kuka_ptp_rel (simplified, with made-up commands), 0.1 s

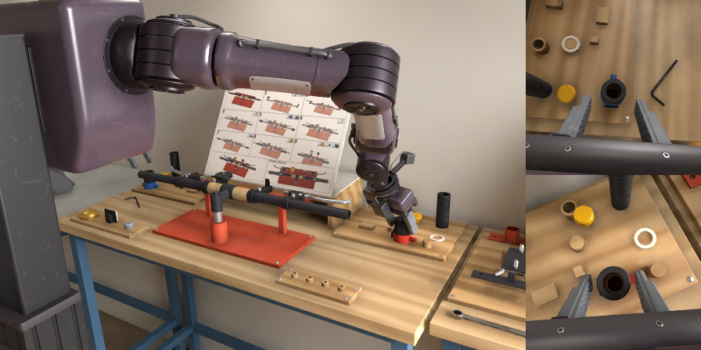R joints 73 68 -104 87 -33 -23 -58, 583 -442 42, 49 -17 -86, -33 -94 0, 53. L joints 89 43 -140 39 -39 67 -160, 583 434 86, -1 -52 -86, -100 1 1, 54. Torso joints 811. Base. Camera -479 -784 545, 78 54 -32, 55 -83 -5

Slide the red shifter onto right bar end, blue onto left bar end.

R: PTP_REL {A1 -0.01, A2 -0.03, A3 0.08, A4 0.01, A5 -0.18, A6 -0.12, A7 0.30}
L: PTP_REL {A1 -0.56, A2 -0.06, A3 0.46, A4 0.03, A5 0.32, A6 -0.43, A7 0.21}
